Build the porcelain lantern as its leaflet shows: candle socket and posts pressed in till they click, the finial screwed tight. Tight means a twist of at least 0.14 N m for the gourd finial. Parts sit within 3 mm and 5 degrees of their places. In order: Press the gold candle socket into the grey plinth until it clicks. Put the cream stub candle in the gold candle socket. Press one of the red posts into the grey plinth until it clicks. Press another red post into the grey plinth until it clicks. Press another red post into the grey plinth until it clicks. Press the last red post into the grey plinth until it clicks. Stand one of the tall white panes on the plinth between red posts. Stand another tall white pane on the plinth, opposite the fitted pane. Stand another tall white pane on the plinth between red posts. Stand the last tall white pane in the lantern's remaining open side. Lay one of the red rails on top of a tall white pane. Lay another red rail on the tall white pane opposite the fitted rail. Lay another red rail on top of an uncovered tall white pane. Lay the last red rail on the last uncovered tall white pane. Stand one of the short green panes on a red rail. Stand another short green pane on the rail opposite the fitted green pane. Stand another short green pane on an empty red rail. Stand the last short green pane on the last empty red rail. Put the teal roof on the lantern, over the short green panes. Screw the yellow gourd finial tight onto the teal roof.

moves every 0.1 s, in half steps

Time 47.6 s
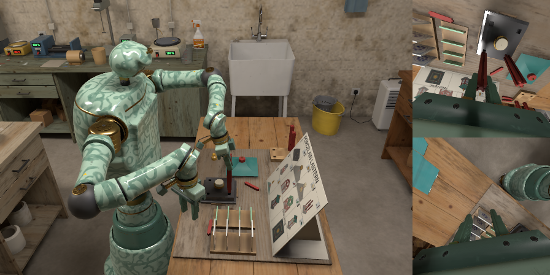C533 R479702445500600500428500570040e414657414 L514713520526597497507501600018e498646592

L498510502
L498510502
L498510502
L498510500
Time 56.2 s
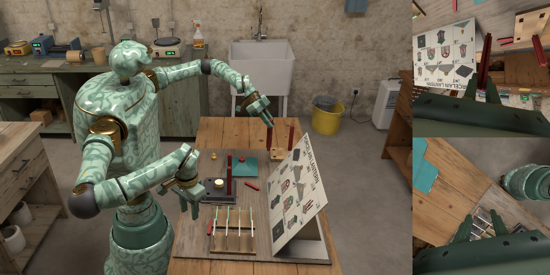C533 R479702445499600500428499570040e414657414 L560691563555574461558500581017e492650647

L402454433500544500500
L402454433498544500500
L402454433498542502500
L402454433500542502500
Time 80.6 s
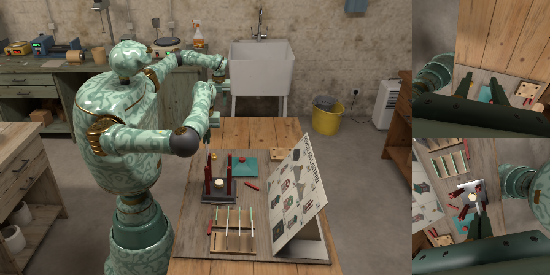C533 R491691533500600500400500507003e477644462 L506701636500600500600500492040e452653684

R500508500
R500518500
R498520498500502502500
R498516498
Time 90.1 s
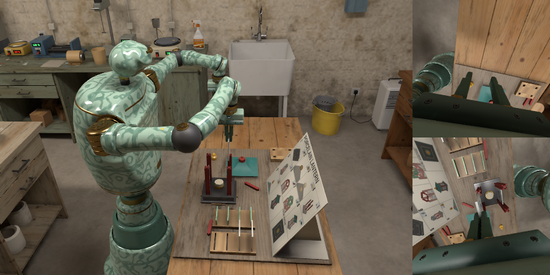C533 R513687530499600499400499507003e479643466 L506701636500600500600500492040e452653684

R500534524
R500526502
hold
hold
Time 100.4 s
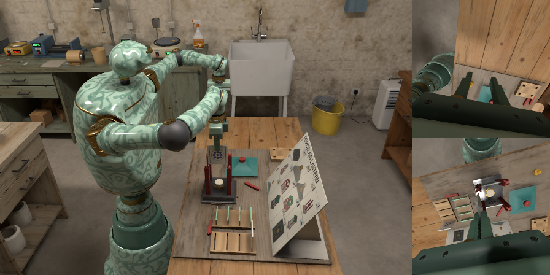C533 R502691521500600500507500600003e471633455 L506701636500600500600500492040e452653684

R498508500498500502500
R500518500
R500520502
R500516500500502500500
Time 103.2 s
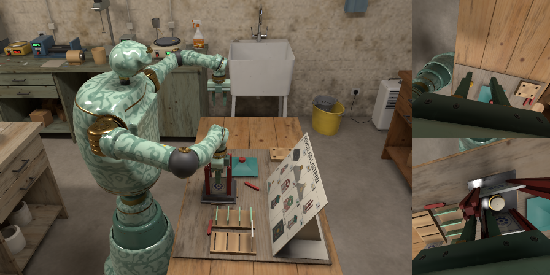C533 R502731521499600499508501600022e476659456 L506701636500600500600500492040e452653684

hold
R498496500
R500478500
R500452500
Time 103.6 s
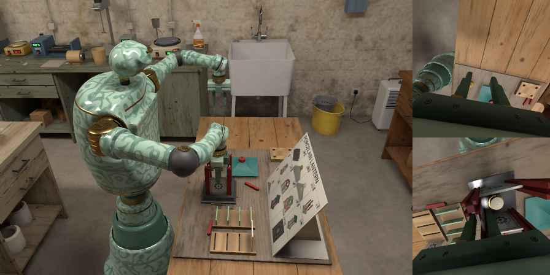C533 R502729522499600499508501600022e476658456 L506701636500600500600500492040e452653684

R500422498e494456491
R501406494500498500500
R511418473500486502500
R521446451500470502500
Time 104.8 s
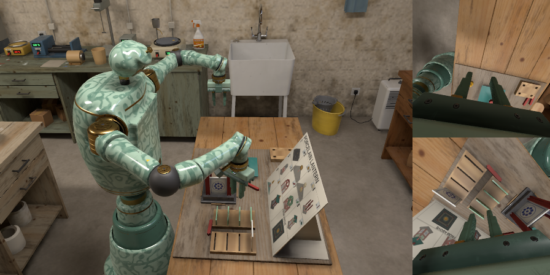C533 R519718484499600501425499566025e463662439 L506701636500600500600500492040e452653684

R540528411500436498500
R538528411500436498500
R537530418500438498500
R533532429500444498500
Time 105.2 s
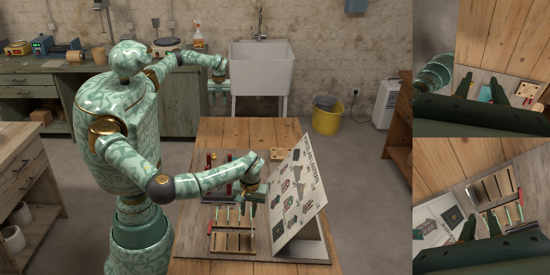C533 R529725464499600501402499519025e461668438 L506701636500600500600500492040e452653684

R522536453500464498500
R510536480498486498500
R505522495
hold
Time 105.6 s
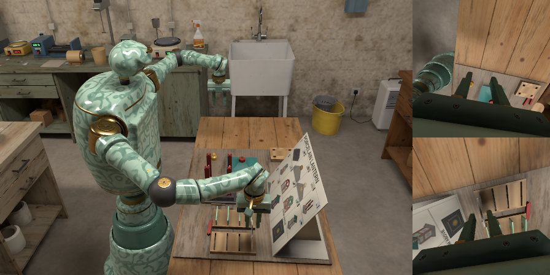C533 R531731459499600500400499507025e462673439 L506701636500600500600500492040e452653684

hold
hold
hold
R500516502500500500488
R499532504500498498500
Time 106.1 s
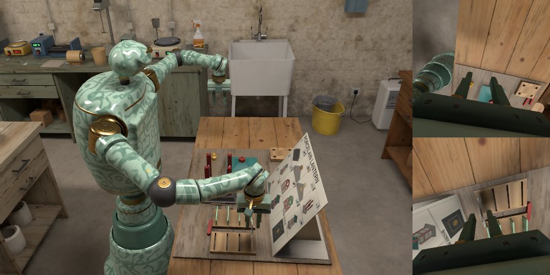C533 R531732459499600500400499508025e462673440 L506701636500600500600500492040e452653684

R498536502
R500530500
R500518500
hold
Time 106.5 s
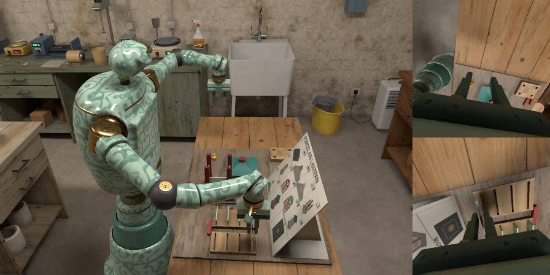C533 R531739459500600500400500507013e462677441 L506701636500600500600500492040e452653684

R498500500
R498500500500500500487
hold
hold
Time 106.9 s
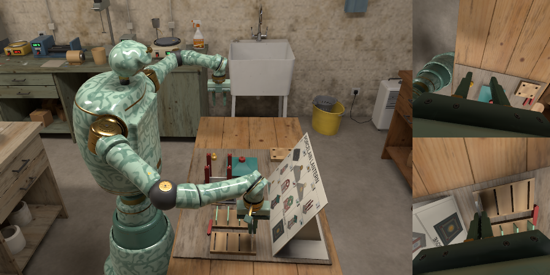C533 R531739459500600500400500507003e461677440 L506701636500600500600500492040e452653684

hold
hold
hold
R500480500
R500458500
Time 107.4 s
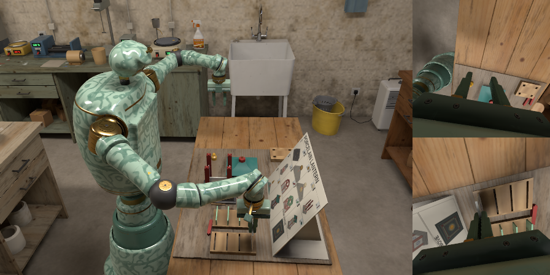C533 R531736459500600500400500507003e461676440 L506701636500600500600500492040e452653684

R500434498
R498418500
R493404516502502500500
R488402535502510500500
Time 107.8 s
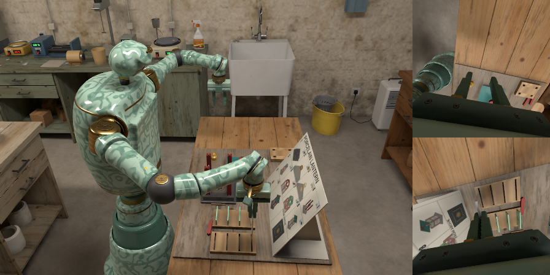C533 R531721461501600500400501507003e461668438 L506701636500600500600500492040e452653684

R480418559500530502500
R472434580500550502500
R469446593500556502500
R467452598502556502500
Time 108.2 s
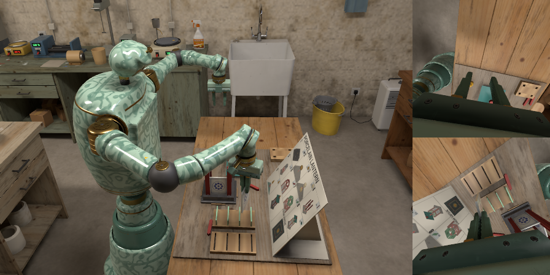C533 R525705479501600500409501542003e463658439 L506701636500600500600500492040e452653684

R466452602502554502500
R465454604502554502500
R465454604502554502500
R467454604502556502500
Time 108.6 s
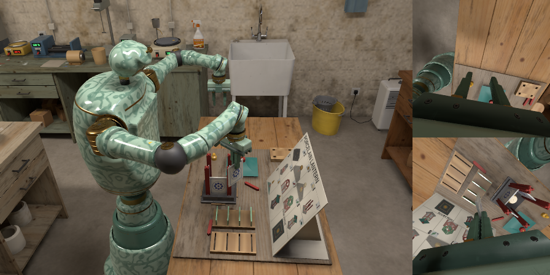C533 R518695501501600500434500575003e468647445 L506701636500600500600500492040e452653684

R466454602500556502500
R466454602500554502500
R466454602502554500500
R466454602502554500500
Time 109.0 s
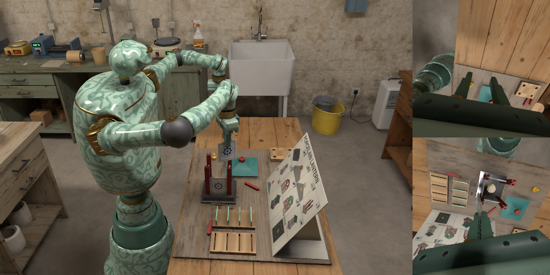C533 R511687520500600500466500594003e473633459 L506701636500600500600500492040e452653684

R466460600502556500500
R467472594502554500500
R474504576502540500500
R483536552502524502500
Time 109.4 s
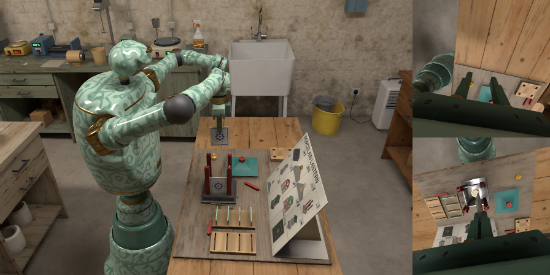C533 R504683541500600500505500600003e474622474 L506701636500600500600500492040e452653684

R493548526502512502500
R497544507
R498524500
R498508500
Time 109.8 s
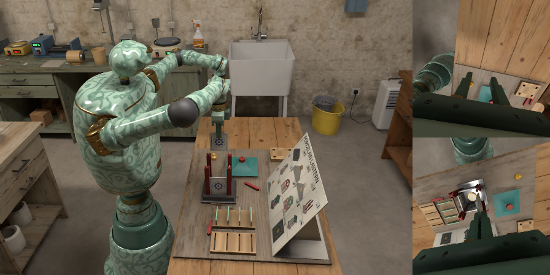C533 R504691543500600501508499600003e476626476 L506701636500600500600500492040e452653684

hold
hold
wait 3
R498508500498500500500
R498518500
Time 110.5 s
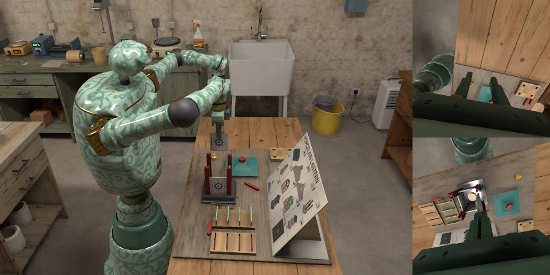C533 R504692544500600500508500600003e477626477 L506701636500600500600500492040e452653684

R498522500498500500500
R500520500
R498516500
R498510500500500498500
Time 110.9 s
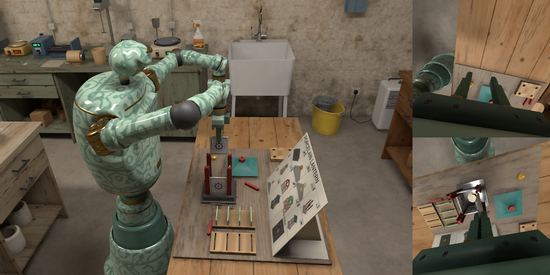C533 R504696544499600499508501600003e478629477 L506701636500600500600500492040e452653684

R500504498
hold
hold
hold
hold
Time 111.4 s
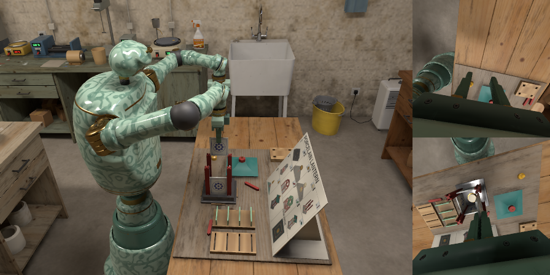C533 R504697544500600500508500600003e478629477 L506701636500600500600500492040e452653684

R498520500
R498542500
R500556498
R500562498
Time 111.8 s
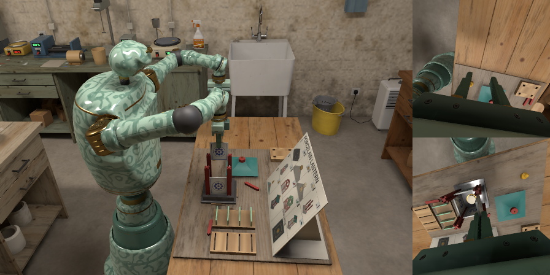C533 R504703544500600499508501600003e479634477 L506701636500600500600500492040e452653684

R498564498
R498566498
R500566498498500500500
R500566498
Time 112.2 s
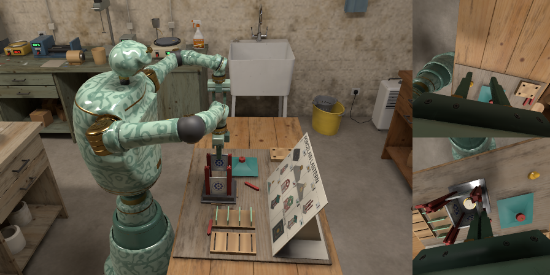C533 R504719544500600500508500600003e482643478 L506701636500600500600500492040e452653684

R498558498
R498550498
R500534498
R500520498
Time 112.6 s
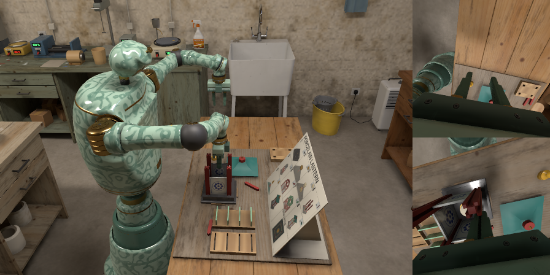C533 R504730544500600499508501600003e483650479 L506701636500600500600500492040e452653684

hold
R500502498
hold
hold
R500500498
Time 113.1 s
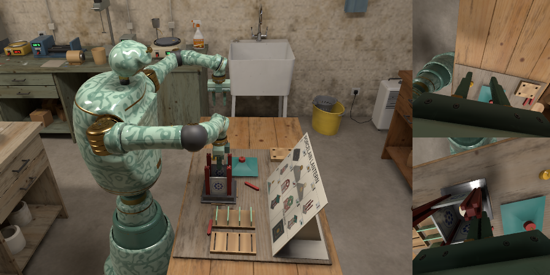C533 R504731544500600499508501600003e483650479 L506701636500600500600500492040e452653684

R500498498500500500519
hold
hold
R498498500
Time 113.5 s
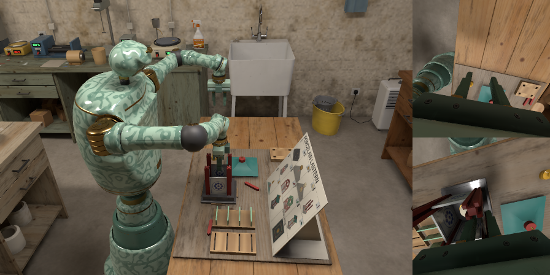C533 R504731543499600500508501600022e483650479 L506701636500600500600500492040e452653684

R498494500
R500478500
R500456500
R498428500
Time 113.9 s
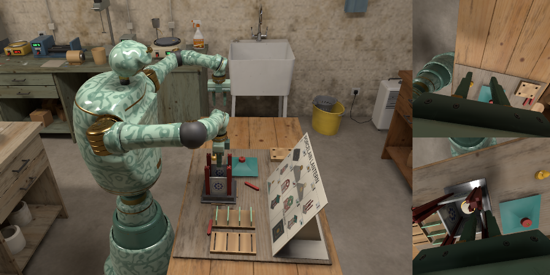C533 R504724543500600499508501600022e482647479 L506701636500600500600500492040e452653684

R502410500500502500500e490448492
R524414500500510500500e492456501
R549434499500520500505
R569466497500538500500
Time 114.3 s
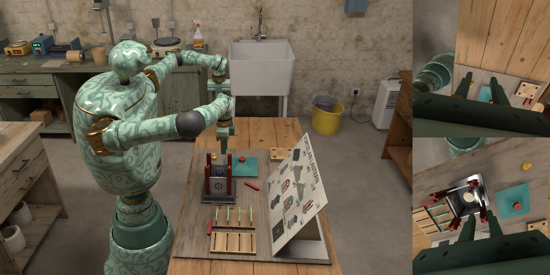C533 R511708543500600500519500598027e481638479 L506701636500600500600500492040e452653684

R581494497500554500505
R589512498500560500500
R591524495500558498500
R579540495500548498500
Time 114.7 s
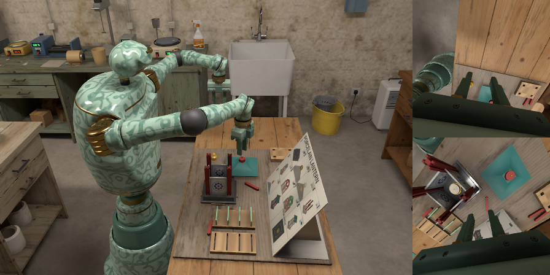C533 R530711543499600500558501581031e482641488 L506701636500600500600500492040e452653684

R560556497500536498500
R535570500500520498500
R516582499
R506584499
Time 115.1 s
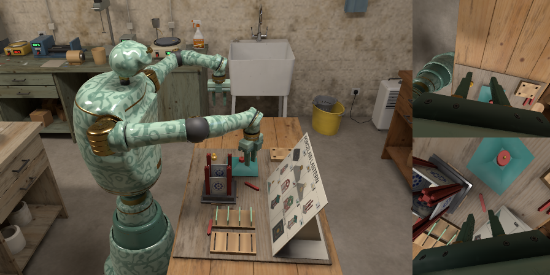C533 R537727542499600499568501573031e484653496 L506701636500600500600500492040e452653684

R502586500
R500586500
R498582500
R498568498
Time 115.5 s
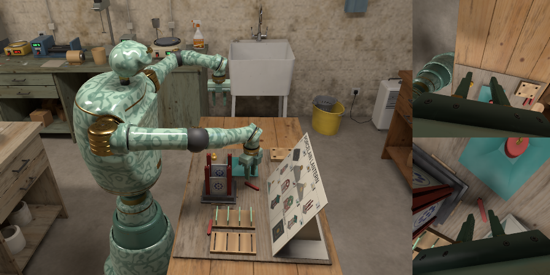C533 R537745542499600500568501573031e483665500 L506701636500600500600500492040e452653684

R500548500
R500524500
hold
R498500500
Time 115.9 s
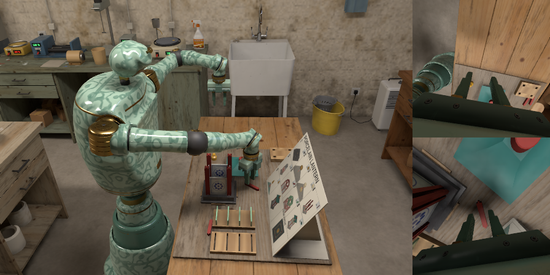C533 R537749542500600500568500574031e482670502 L506701636500600500600500492040e452653684

hold
hold
R500514500500498500490
R500528500
R498530500
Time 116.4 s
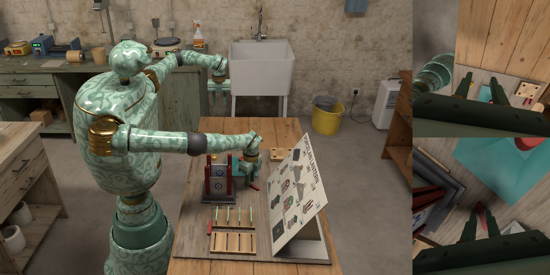C533 R537752542500600500567501574021e481673504 L506701636500600500600500492040e452653684

R498524498
R500514500
R500506500
hold
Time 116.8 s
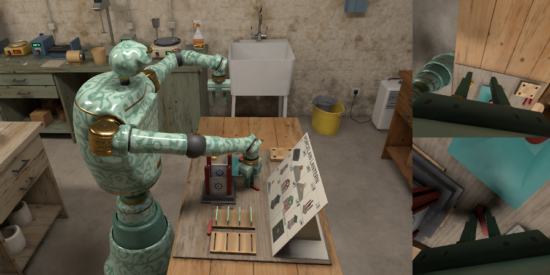C533 R537756543500600500567500574021e480676505 L506701636500600500600500492040e452653684

hold
hold
R500498500502500500478
hold
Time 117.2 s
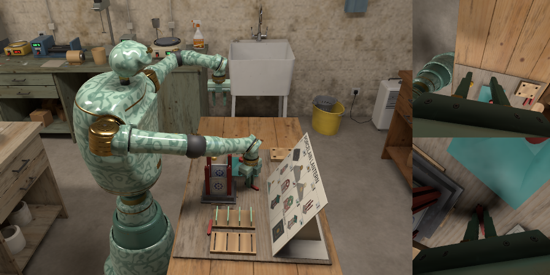C533 R537756542500600500567500574012e481675505 L506701636500600500600500492040e452653684

hold
hold
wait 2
R498478500e507478493
R498454500e513458481
